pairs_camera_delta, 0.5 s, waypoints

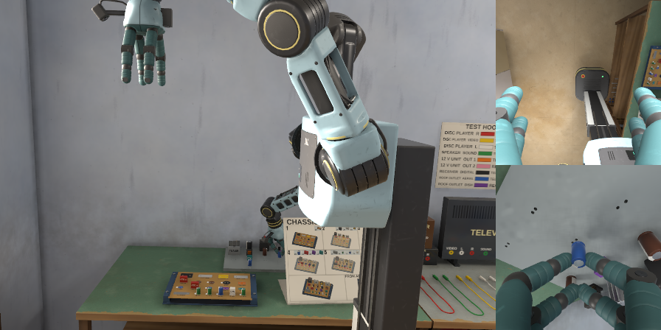R 148 361 1748, 25 86 45, -73 -14 67, 9, tips 19 -12 130, 19 13 130, -19 5 127, -19 -5 127. L -189 -162 756, -3 99 16, -4 -17 99, 112, tips 19 66 131, 19 -66 131, -19 -66 131, -19 66 131. Base. Camera 702, 3 -99 -17

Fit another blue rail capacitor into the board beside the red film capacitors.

R: position x=-148 y=-33 z=-12 rotation rx=+0.8 ry=-32.6 rz=-5.6 grip=-9 thumb thumb_x=+0 thumb_y=+20 thumb_z=-10 index index_x=+0 index_y=-32 index_z=-19 middle middle_x=+0 middle_y=-22 middle_z=-14 ring ring_x=+0 ring_y=+22 ring_z=-14 | L: position x=-1 y=+0 z=+0 rotation rx=+0.1 ry=+0.0 rz=+0.1 | base forward=+0 left=+0 turn_left=+0.0
